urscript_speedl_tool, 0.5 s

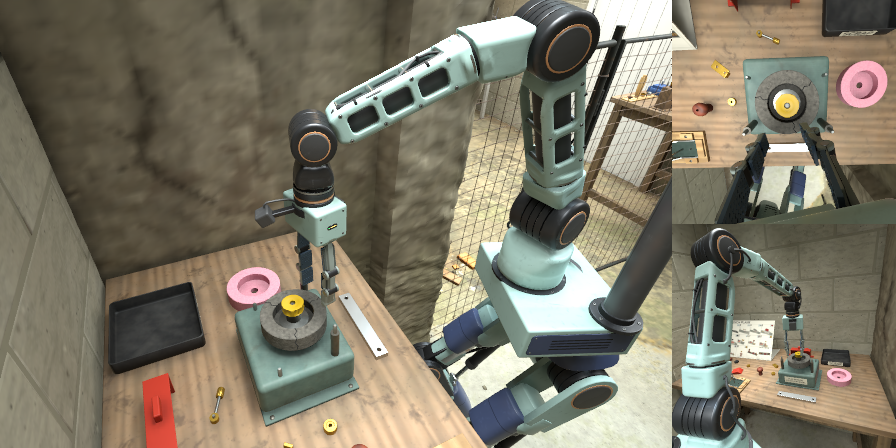R -34 514 542, 0 100 -1, -61 1 80, 56. Base. Camera 1527, 0 58 82, 100 0 0

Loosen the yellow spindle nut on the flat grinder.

speedl(in_tool([0.068, 0.021, -0.001, -0.01, 0.00, 0.84]), a=5)
rq_move(151)
set_base([0.000, 0.000, 0.000])
